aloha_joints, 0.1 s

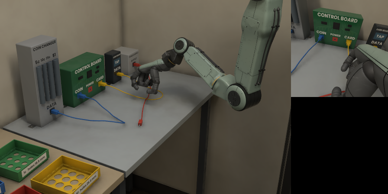R joints 36 0 112 31 -79 -3, 535 -152 62, 18 41 -89, 93 -37 1, 28, tips 22 23 129, 22 89 130, 8 52 89, -14 48 79. Torso joints 706. Camera 46 1352 782, 27 -86 -42, -95 -30 0
[0.637, -0.005, 1.963, 0.538, -1.375, -0.045, 0.25, 0.022, 0.023, 0.129, 0.022, 0.089, 0.130, 0.008, 0.052, 0.089, -0.014, 0.048, 0.079, 0.706]

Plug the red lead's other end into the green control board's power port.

[0.602, -0.027, 1.969, 0.638, -1.466, -0.186, 0.25, 0.022, 0.023, 0.129, 0.022, 0.088, 0.130, 0.008, 0.052, 0.089, -0.014, 0.048, 0.079, 0.706]
